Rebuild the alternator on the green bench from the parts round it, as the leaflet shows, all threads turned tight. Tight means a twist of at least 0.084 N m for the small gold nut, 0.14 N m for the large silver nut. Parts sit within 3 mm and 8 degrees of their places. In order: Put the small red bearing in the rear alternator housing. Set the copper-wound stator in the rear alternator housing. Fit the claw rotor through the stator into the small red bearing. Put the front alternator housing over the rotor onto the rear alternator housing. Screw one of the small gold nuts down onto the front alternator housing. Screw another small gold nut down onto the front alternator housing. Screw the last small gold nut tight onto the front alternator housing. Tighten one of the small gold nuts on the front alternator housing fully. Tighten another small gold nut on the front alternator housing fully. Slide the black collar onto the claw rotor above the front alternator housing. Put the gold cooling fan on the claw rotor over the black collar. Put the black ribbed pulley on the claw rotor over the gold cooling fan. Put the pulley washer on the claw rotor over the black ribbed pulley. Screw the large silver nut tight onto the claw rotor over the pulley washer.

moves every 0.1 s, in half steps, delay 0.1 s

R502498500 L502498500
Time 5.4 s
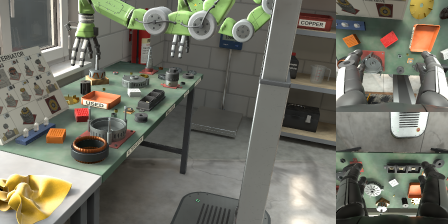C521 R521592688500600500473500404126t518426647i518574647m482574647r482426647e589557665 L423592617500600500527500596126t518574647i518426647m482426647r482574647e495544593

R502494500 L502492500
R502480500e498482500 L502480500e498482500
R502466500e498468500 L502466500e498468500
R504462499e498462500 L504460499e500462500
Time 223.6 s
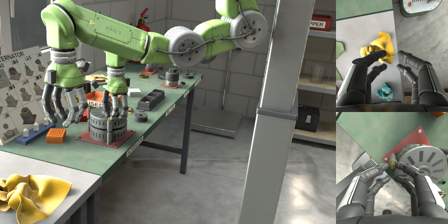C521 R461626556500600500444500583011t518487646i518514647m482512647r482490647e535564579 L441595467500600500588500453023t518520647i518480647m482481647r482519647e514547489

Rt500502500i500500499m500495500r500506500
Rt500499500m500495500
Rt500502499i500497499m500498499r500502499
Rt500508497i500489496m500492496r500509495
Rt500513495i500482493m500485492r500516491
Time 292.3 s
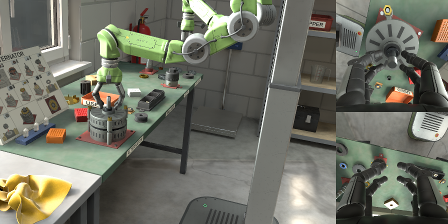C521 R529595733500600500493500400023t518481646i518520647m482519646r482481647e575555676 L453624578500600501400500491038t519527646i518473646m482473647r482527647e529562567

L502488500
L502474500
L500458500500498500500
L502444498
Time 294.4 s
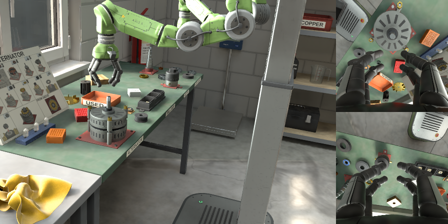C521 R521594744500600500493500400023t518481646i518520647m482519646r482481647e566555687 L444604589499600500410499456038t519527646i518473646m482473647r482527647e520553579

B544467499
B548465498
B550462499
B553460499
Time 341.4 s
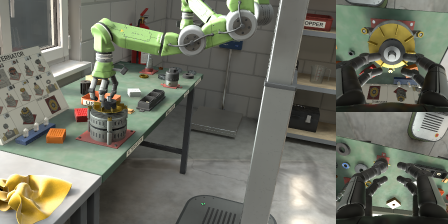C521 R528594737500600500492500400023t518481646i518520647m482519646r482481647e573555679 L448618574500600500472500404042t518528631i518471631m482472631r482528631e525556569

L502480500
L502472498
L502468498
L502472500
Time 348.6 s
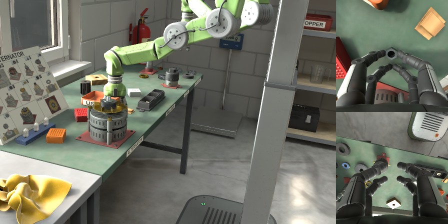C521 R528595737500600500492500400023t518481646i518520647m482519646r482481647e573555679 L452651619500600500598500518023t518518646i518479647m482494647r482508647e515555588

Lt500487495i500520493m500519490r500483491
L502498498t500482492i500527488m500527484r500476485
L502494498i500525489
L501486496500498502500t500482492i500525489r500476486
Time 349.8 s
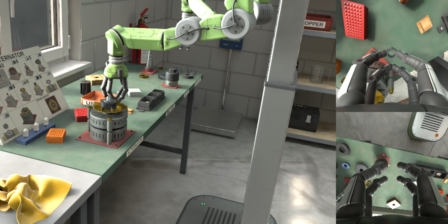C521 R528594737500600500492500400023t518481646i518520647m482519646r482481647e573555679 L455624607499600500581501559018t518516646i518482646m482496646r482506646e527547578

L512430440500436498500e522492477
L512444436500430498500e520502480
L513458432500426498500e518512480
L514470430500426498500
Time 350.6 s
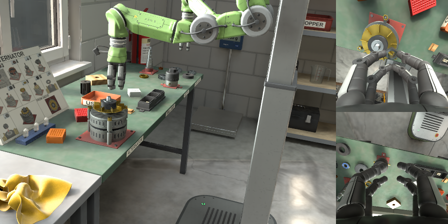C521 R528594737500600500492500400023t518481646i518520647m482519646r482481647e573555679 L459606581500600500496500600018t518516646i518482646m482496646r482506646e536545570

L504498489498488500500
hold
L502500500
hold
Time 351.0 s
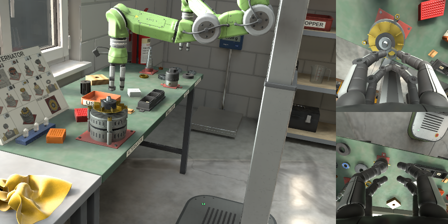C521 R528594737500600500492500400023t518481646i518520647m482519646r482481647e573555679 L459606579499600499488500599018t518516646i518482646m482496646r482506646e536545570

hold
hold
L501500494502500498500
L498502488
Re500498500 L494506483e493514497
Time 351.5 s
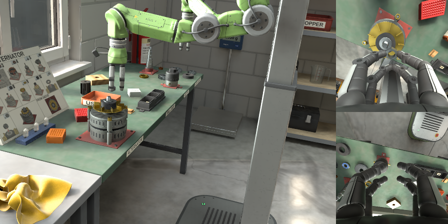C521 R528594737500600500492500400023t518481646i518520647m482519646r482481647e573555679 L459606578501600500488500599018t518516646i518482646m482496646r482506646e535545570

Re500496500 L494508481e493520497
L496512480e495510497
L497512484e495500497
L498516490
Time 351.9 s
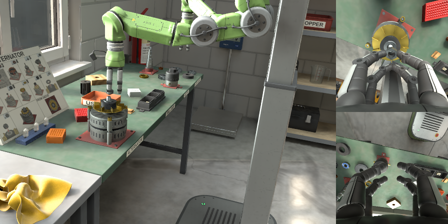C521 R528594737500600500492500400023t518481646i518520647m482519646r482481647e573555679 L458609574501600500488500599018t518516646i518482646m482496646r482506646e534547569

L501516496
L502514500
L502512500
L502508500
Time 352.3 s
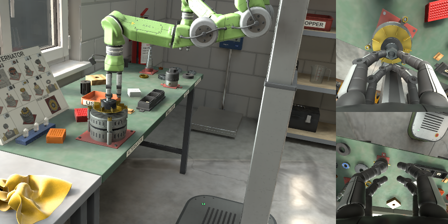C521 R528594737500600500492500400023t518481646i518520647m482519646r482481647e573555679 L458612574501600500488500599018t518516646i518482646m482496646r482506646e534548569

L502504500500504502500
L503502495500528502500
L502500489500558500500
L499500486500586498500
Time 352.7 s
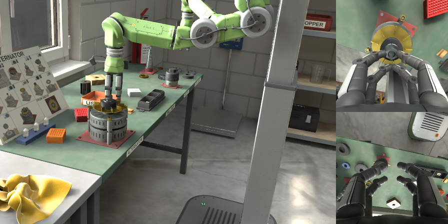C521 R528594737500600500492500400023t518481646i518520647m482519646r482481647e573555679 L458613573500600500510500599018t518516646i518482646m482496646r482506646e534549569

L497500484500604500500
L495500485500610500500
L491500487500612500500
L490500490500614500500
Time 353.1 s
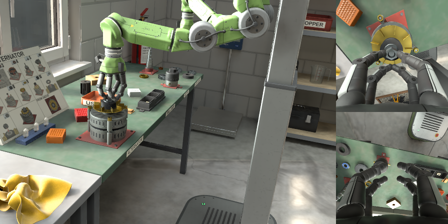C521 R528594737500600500492500400023t518481646i518520647m482519646r482481647e573555679 L456613570500600499579500561018t518516646i518482646m482496646r482506646e533552568

L488500492500614500500
L487500496500612500500
L485500499500612500500
L486500503500614500500
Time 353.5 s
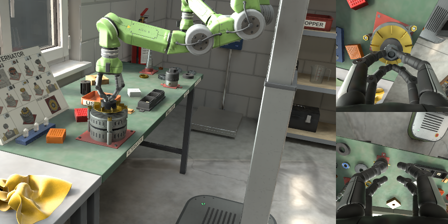C521 R528594737500600500492500400023t518481646i518520647m482519646r482481647e573555679 L452613569500600500598500479018t518516646i518482646m482496646r482506646e530555568

L489500506500612500500
L490500510500614500500
L492500512500614500500
L495500515498614500500
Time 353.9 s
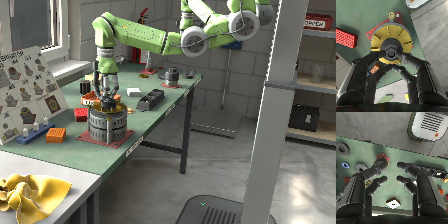C521 R528594737500600500492500400023t518481646i518520647m482519646r482481647e573555679 L449613571500600500548500413018t518515646i518481646m482496646r482506646e527557568

L499500516498612500500
L503500516500612500500
L505500515500612500500
L509500514500612500500
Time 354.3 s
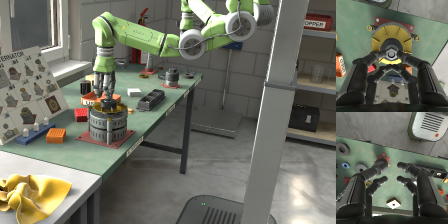C521 R528594737500600500492500400023t518481646i518520647m482519646r482481647e573555679 L449613574499600500466500406018t518516646i518482646m482496646r482506646e526560569

L513500514500614500500
L516500511500614500500
L518500509500614500500
L519502504500612500500
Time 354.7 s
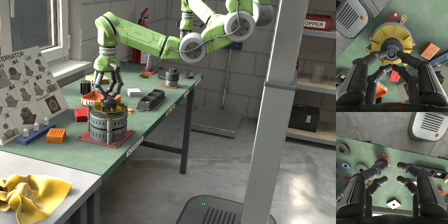C521 R528594737500600500492500400023t518481646i518520647m482519646r482481647e573555679 L451613577500600501406500465018t518516646i518482646m482496646r482506646e528563570

L518500500500608500500
L516500499500592500500
L514500497500572500500
L509500496500540500500
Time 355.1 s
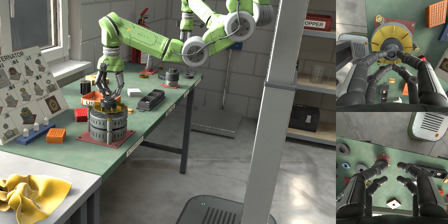C521 R528594737500600500492500400023t518481646i518520647m482519646r482481647e573555679 L454613577500600501406500534018t518516646i518482646m482496646r482506646e530566570

L504500497500514500500
hold
hold
L504500497500498500500t500487494i500519492m500520489r500482490
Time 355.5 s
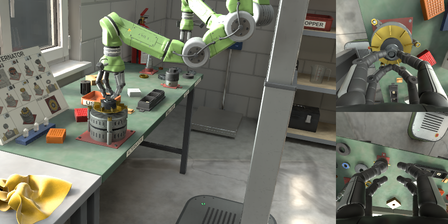C521 R528595737500600500492500400023t518481646i518520647m482519646r482481647e573555679 L455613577500600500408500540018t518516646i518482646m482496646r482506646e530566570

L502500498500496500500t500495498i500507498m500507497r500493497
L502500498500494500500t500501500i500499500m500499500r500501500
L500500498500488500500t500501500i500498500r500501500
L496500499500458500500t500501500i500498500m500498500r500501500
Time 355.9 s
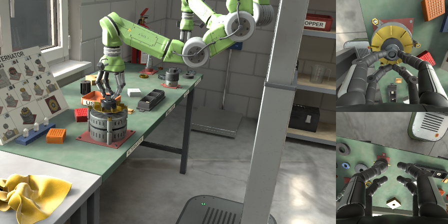C521 R528594737500600500492500400023t518481646i518520647m482519646r482481647e573555679 L455613577500600500406500535022t518518646i518481646m482494647r482508646e530566570

L492500500500426500500t500501500i500497500m500498500r500502500
L487500498500404500500t500505500i500494501m500493500r500507500
L487498496500394502500t500510500i500491501m500484500r500515500
L488498492500390502500t500510499i500494500m500483500r500514500
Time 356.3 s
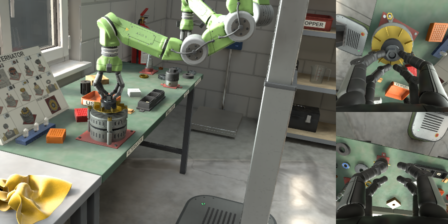C521 R528594737500600500492500400023t518481646i518520647m482519646r482481647e573555679 L452613577500600500405500469033t518524647i518475647m482488647r482514646e528563570

L490498490500390500500t500504500i500498500r500511500
L491498487500390500500t500498500i500502500
L493498485500390500500t500495500
L497500484500390500500t500497500
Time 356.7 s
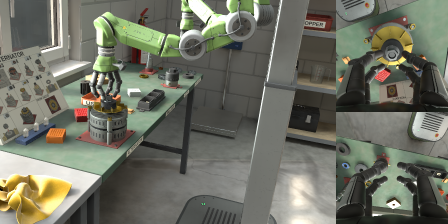C521 R528594737500600500492500400023t518481646i518520647m482519646r482481647e573555679 L449613575500600500460500408037t518527646i518474647m482475647r482525646e526559569

L499500484500390500500
L503498483500392500500
L507498484500390502500e505494497
L511500485500390500500e509498496
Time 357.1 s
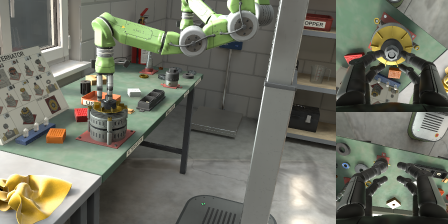C521 R528594737500600500492500400023t518481646i518520647m482519646r482481647e573555679 L449613571500600500541500409035t518525646i518475647m482475647r482525646e527556568

Re500502500 L512498487500390500500e507490496
L514498489500390500500
L517500493500390500500
L518498496500390500500
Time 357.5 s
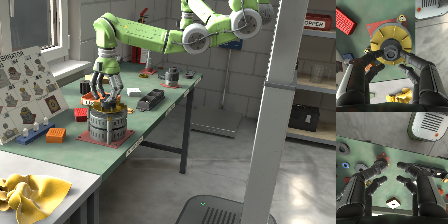C521 R528595737500600500492500400023t518481646i518520647m482519646r482481647e573555679 L452613569500600500595500470035t518525646i518475647m482475647r482525646e529554568

L518498498500390500500
L517500503500390500500
L516500507500392500500
L514500509500390500500e509500502
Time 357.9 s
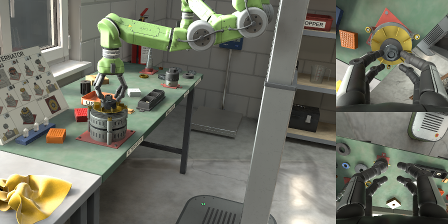C521 R528594737500600500492500400023t518481646i518520647m482519646r482481647e573555679 L456613570500600500586500550035t518525646i518475647m482475647r482525646e533550568

L512498510500390500500e509508502
L509498513500390500500e505506503
L507498513500394500500e503500504
L504500511500408500500e500502502
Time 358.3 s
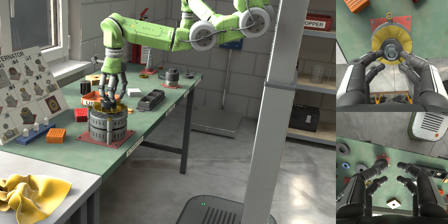C521 R528595737501600500492500400023t518481646i518520647m482519646r482481647e573555679 L457613573500600500521500598035t518525646i518475647m482475647r482525646e534551569

L502500510500430500500e498502502
L501500506502462500500
L502498502502488500500
L502498500500498500500
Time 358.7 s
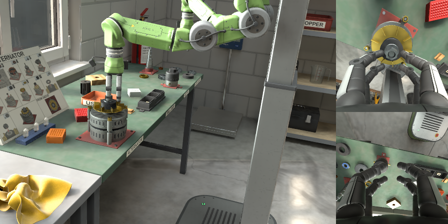C521 R528594737500600500492500400023t518481646i518520647m482519646r482481647e573555679 L457613574501600501488500599035t518525646i518475647m482475647r482525646e534551569

hold
Lt500498500i500503500m500503500r500498500
Lt500496500i500505500m500505500r500495500
Lt500496500i500505500m500505500
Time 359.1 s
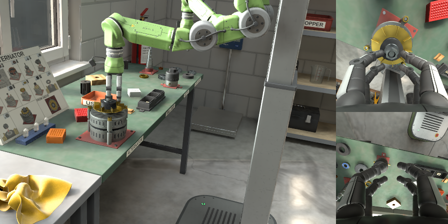C521 R528594737500600500492500400023t518481646i518520647m482519646r482481647e573555679 L458613574501600500488500599031t518524646i518477647m482477647r482524646e534551569

Lt500496500i500505500m500505500r500495500
Lt500496500i500505500m500505500r500495500
Lt500496500i500502500m500505500r500495500
Lt500496500i500500499m500505500r500495500
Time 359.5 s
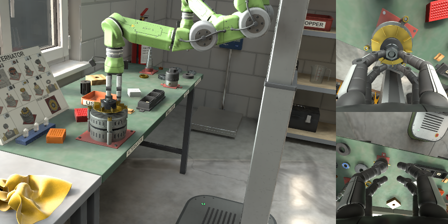C521 R528594737500600500492500400023t518481646i518520647m482519646r482481647e573555679 L458613574501600500488500599022t518519646i518480647m482483647r482518646e534551569

Lt500496500m500505500r500495500
Lt500501500m500505500r500495500
Lm500505500r500495500
Lm500505500r500495500
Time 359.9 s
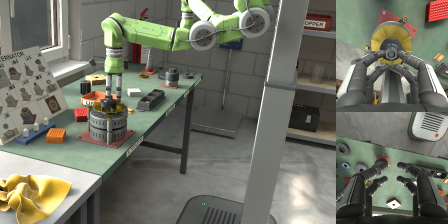C521 R528595737500600500492500400023t518481646i518520647m482519646r482481647e573555679 L458613574501600500488500599023t518518647i518479646m482488647r482512647e534551569

Li500500501m500505500r500495500
Li500499500m500506500r500495500
Lr500495500
Lt500495499i500507498m500506497r500494498
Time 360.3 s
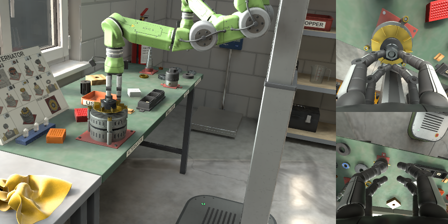C521 R528594737500600500492500400023t518481646i518520647m482519646r482481647e573555679 L458613574501600500488500599024t518519647i518479647m482493647r482507647e534551569

Lt500487496i500519494m500517491r500484492
Lt500496500i500501500m500502499r500497499
Lt500495498i500507498m500509496r500490496
Lt500488495i500518493m500520490r500480490
L502500498t500480490i500529486m500530481r500471481
L502500498500504500500t500481491m500529482r500471482
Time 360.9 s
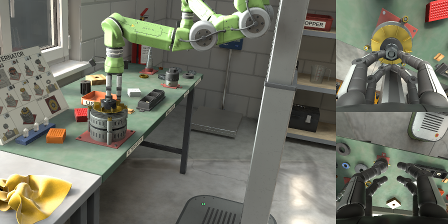C521 R528594737500600500492500400023t518481646i518520647m482519646r482481647e573555679 L458613574501600500488500599019t518516646i518481646m482495646r482505646e534551569

L503498493500528502500t500481491i500528487m500529482
L502498489500558502500
L499498486500584502500
L497498484500604500500
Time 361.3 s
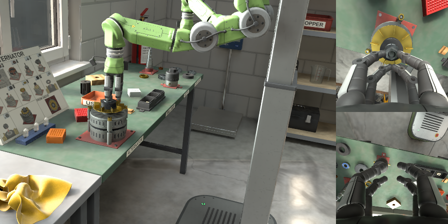C521 R528594737500600500492500400023t518481646i518520647m482519646r482481647e573555679 L458613573500600500518500598018t518516646i518482646m482495646r482505646e535553568

L495498485498612500500
L491498486500612502500
L488498490500612500500
L486498493500612500500
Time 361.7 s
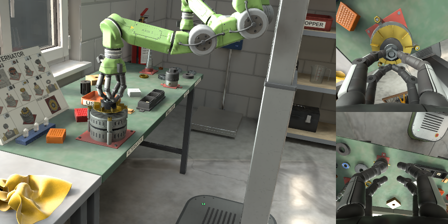C521 R528594737500600500492500400023t518481646i518520647m482519646r482481647e573555679 L456613569500600500585500552018t518516646i518482646m482495646r482505646e532556568

L487498496500612500500
L485498499500614500500
L486498503500614500500
L487498507500612502500
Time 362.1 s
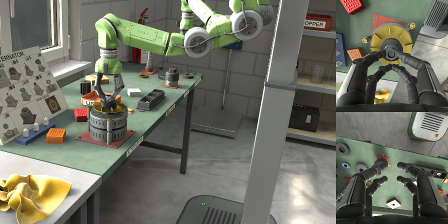C521 R528594737500600500492500400023t518481646i518520647m482519646r482481647e573555679 L452613569500600500595500469018t518515646i518482646m482495646r482505646e528558568

L490498510500612500500
L492498512500614500500
L495498515502614500500
L499498516500614500500
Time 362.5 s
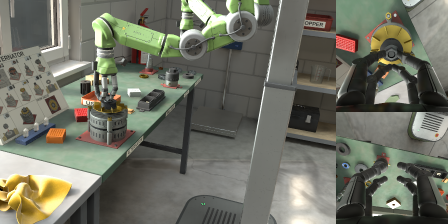C521 R528594737500600500492500400023t518481646i518520647m482519646r482481647e573555679 L449613571500600500539500408018t518516646i518482646m482495646r482505646e526560569

L501496516500612500500
L505496515500612500500
L509496514500612500500
L513496514500614500500
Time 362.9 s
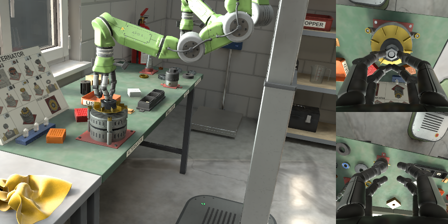C521 R528594737500600500492500400023t518481646i518520647m482519646r482481647e573555679 L449613575500600500456500410018t518516646i518482646m482495646r482505646e525563570

L515496511500614500500
L518496509500612500500
L519496504500612500500
L518496500500608500500
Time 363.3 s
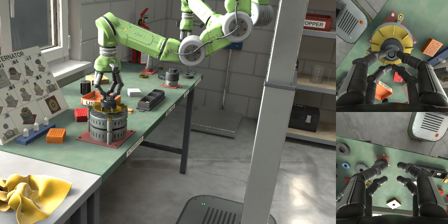C521 R528594737500600500492500400023t518481646i518520647m482519646r482481647e573555679 L452613577500600500403500475018t518516646i518482646m482495646r482505646e528566570

L516496499500592500500
L514496497500572500500
L507496496500540500500
L504496497498512500500
